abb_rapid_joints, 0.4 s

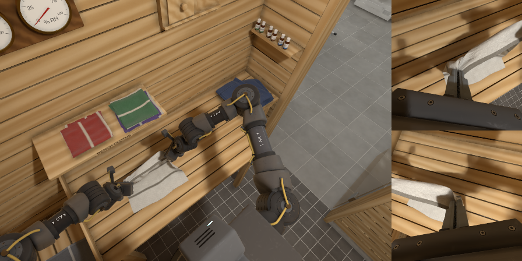R joints 103 36 -116 117 -51 -23 -39, 563 -184 216, 45 21 -87, 42 -91 0, 2. L joints 102 20 -114 109 -45 -17 -47, 561 50 215, 37 -34 -86, -67 -74 1, 3. Torso joints 806. Base. Camera 122 47 1189, 39 -37 -85, -66 -75 2
T_ROB_R: MoveAbsJ [103.3,35.7,-115.9,117.1,-50.6,-22.6,-39.4], vmax, fine, tool0;
T_ROB_R: g_MoveTo 2.4;
T_ROB_L: MoveAbsJ [101.9,19.8,-114.4,108.9,-45.4,-17.0,-46.9], vmax, fine, tool0;
T_ROB_L: g_MoveTo 2.7;
Set_torso [805.7];
Set_base [0.0,0.0,0.0];

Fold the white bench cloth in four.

T_ROB_R: MoveAbsJ [103.2,36.3,-115.8,116.4,-49.7,-20.7,-44.0], vmax, fine, tool0;
T_ROB_R: g_MoveTo 1.2;
T_ROB_L: MoveAbsJ [102.2,19.4,-114.4,108.1,-46.0,-15.4,-47.3], vmax, fine, tool0;
T_ROB_L: g_MoveTo 0.0;
